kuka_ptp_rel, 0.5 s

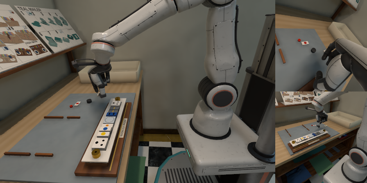R joints 6 2 115 -55 55 64, 578 -150 90, 0 1 -100, 49 -87 -1, 28, tips 23 32 154, 24 101 156, 9 62 105, -14 57 94, -30 55 85. Torso joints 362. Base. Camera 371 519 429, 1 -90 -45, -100 2 -6

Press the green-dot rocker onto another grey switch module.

PTP_REL {A1 7.53, A2 12.36, A3 -15.50, A4 -2.92, A5 12.14, A6 3.97}
GRIP(28.4)
